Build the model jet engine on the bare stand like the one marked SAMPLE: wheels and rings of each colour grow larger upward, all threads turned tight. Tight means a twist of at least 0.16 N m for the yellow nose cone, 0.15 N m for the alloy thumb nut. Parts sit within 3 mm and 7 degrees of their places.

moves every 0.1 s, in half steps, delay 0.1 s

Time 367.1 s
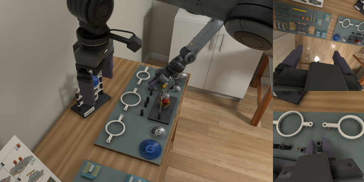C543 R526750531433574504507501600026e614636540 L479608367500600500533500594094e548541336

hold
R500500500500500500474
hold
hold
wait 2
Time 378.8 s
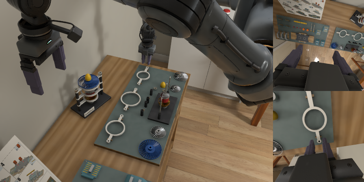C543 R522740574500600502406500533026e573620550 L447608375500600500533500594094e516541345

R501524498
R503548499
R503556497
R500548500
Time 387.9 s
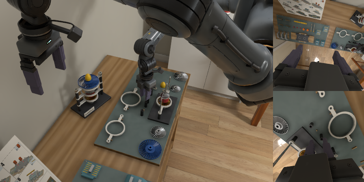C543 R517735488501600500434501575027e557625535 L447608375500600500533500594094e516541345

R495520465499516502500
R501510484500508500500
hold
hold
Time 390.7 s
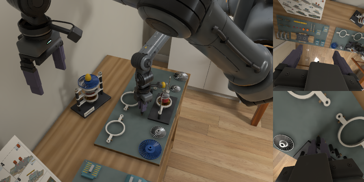C543 R515744479500600500446501584015e554633527 L447608375500600500533500594094e516541345

R515400492e500448532
R529400489501502498500e499446527
R543404485501504498500e502448526
R557418479e496442518
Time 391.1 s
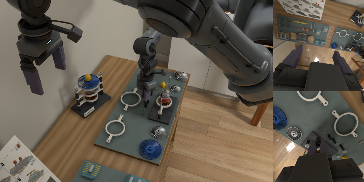C543 R518722478500600500447500585015e555622534 L447608375500600500533500594094e516541345

R572436473501502498500e489434509
R571458475501502498500e491456501
R555482480e497486501
R533498488499502497500
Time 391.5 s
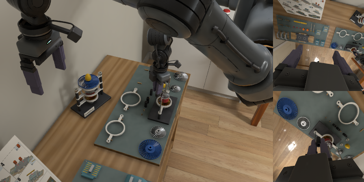C543 R533707473499600500449500586015e553610537 L447608375500600500533500594094e516541345

R515502494
hold
hold
hold
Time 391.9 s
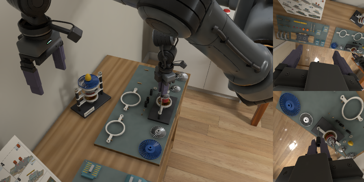C543 R537707471501600500449501586015e554610537 L447608375500600500533500594094e516541344

R500504500
R500508500
R500510500
R499510502
R499510502
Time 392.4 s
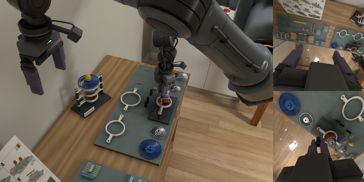C543 R537708471501600499449501586015e554611537 L447608375500600500533500594094e516541344

R500508500
R500506500
R500502500
hold
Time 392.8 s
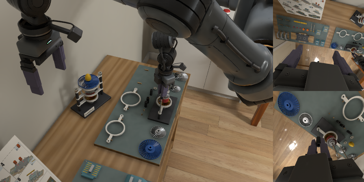C543 R537710471500600500449501586015e554612537 L447608375500600500533500594094e516541344

hold
hold
R500520500502500501500
R500544500
R501564498
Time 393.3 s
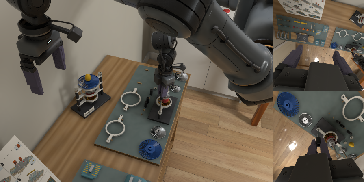C543 R537712472500600500449500586015e554613536 L447608375500600500533500594094e516541344

R500574500e503540491
R500574500e502536488
R500564500
R500546500
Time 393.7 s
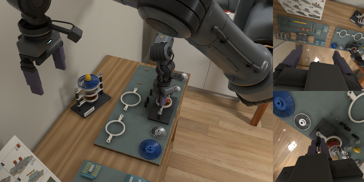C543 R537727471501600500449500586015e554622533 L447608375500600500533500594094e516541345

R500528500499500502511
R499512502
hold
R500500500
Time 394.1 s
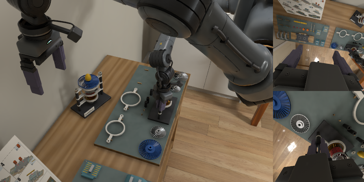C543 R537735471500600500449500586020e555626532 L447608375500600500533500594094e516541345

hold
hold
hold
R500478500
R500454500
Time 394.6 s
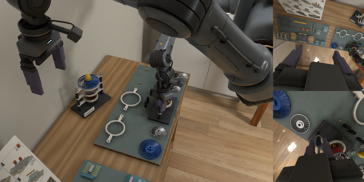C543 R537734471500600500449500586026e555626532 L447608375500600500533500594094e516541345

R497436501500502500500
R499426502501504498500e494454513
R499422504501504498500e494450513
R497422509500506500500e501450517
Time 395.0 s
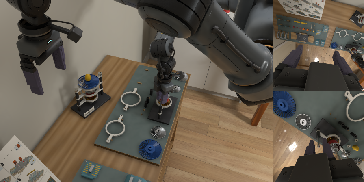C543 R537719472500600500451500587026e554619535 L447608375500600500533500594094e516541344

R497420522500506500500e510446527
R494426538500506500500e515428530
R489464558501506498500e526442536
R486504575501506498500
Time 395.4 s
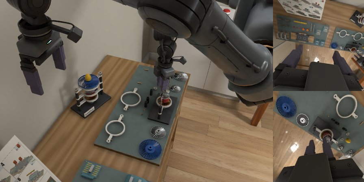C543 R535703478499600500455500589026e556605540 L447608375500600500533500594094e516541345

R486536582500506500500
R486556586500508500500e554528541
R486562586500508500500e550532533
R486562586500506500500e541526524
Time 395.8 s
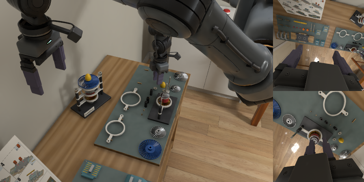C543 R532712497500600500460500592026e567606549 L447608375500600500533500594094e516541344

R485562584502506501500
R486564580502508501500
R489574566499508502500
R493580548499506502500
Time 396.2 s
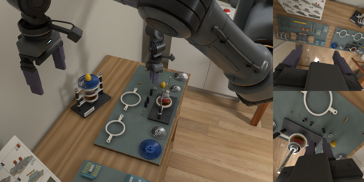C543 R529726515500600500465500594026e574612553 L447608375500600500533500594094e516541345

R496566524500506500500
R497544508e489520488
R497522501501502503500
hold
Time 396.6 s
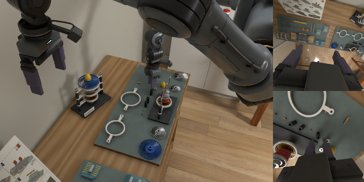C543 R529739520500600500468500595026e574619551 L447608375500600500533500594094e516541345

hold
hold
R501516498
R501534498
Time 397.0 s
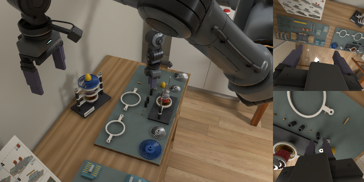C543 R529740520499600500469499595026e573619551 L447608375500600500533500594094e516541345

R501542498
R500538500
R501530498
R500522500
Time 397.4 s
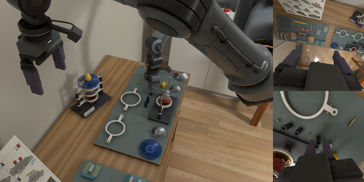C543 R529749519500600500469500595026e572624548 L447608375500600500533500594094e516541345

hold
R500502500
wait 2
R500500500500500500474
hold
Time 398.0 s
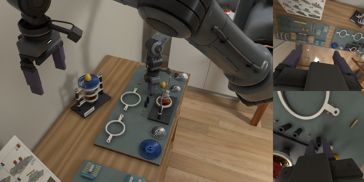C543 R529751519499600500469500595026e572626547 L447608375500600500533500594094e516541345

hold
hold
hold
hold
hold
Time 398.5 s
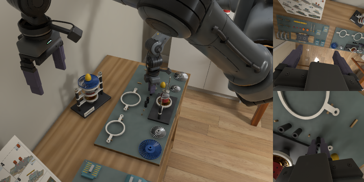C543 R529751519500600500469500595015e572626547 L447608375500600500533500594094e516541345

hold
R500490500
R500472500
R500446500500498500500e505466516
R503422499e511448525
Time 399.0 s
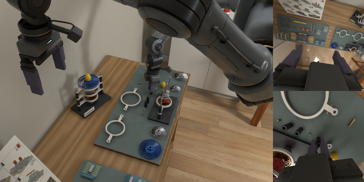C543 R529746519499600500469499595015e572625548 L447608375500600500533500594094e516541345

R509408499501496498500e520442530
R518400496e528444530
R528400490499496497500e536446531
R542406487498496499500e543450529
